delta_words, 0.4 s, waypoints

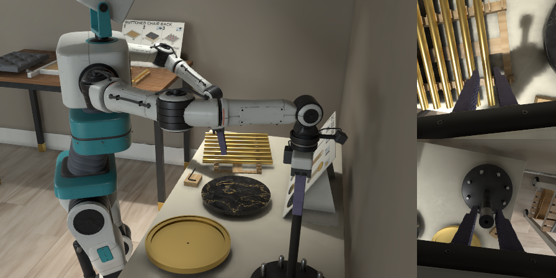R 230 638 978, 1 100 1, -23 1 -97, 36. L 68 846 1721, 19 98 10, -4 11 -99, 29. Base. Camera 930, 0 42 91, 100 0 0

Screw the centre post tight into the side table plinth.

R close 36 L right 0 B500500500
